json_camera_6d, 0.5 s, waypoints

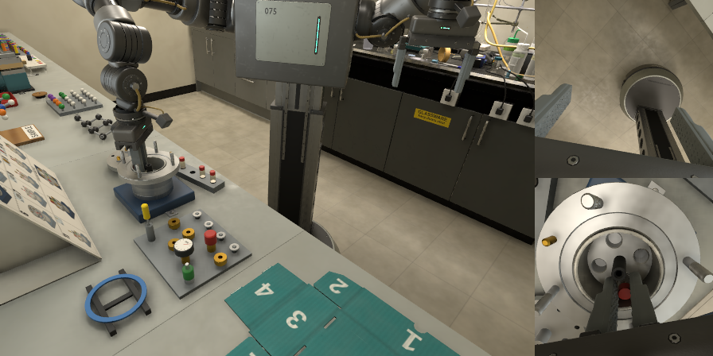R -308 -27 820, -2 85 53, -4 53 -85, 14. L 325 -194 684, -3 85 53, -96 -16 21, 110. Base. Camera 517, 3 -84 -53
{"right": {"position": [-0.308, -0.027, 0.820], "rotation": [0.999, 0.041, -0.022, -0.041, 0.532, -0.846], "gripper": 0.014}, "left": {"position": [0.325, -0.194, 0.684], "rotation": [-0.261, 0.510, -0.819, -0.965, -0.160, 0.208], "gripper": 0.110}, "base": [0.000, 0.000, 0.000]}

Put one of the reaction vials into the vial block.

{"right": {"position": [-0.308, -0.026, 0.821], "rotation": [0.999, 0.041, -0.023, -0.041, 0.532, -0.846], "gripper": 0.029}, "left": {"position": [0.325, -0.194, 0.683], "rotation": [-0.262, 0.510, -0.819, -0.965, -0.160, 0.208], "gripper": 0.110}, "base": [0.000, 0.000, 0.000]}
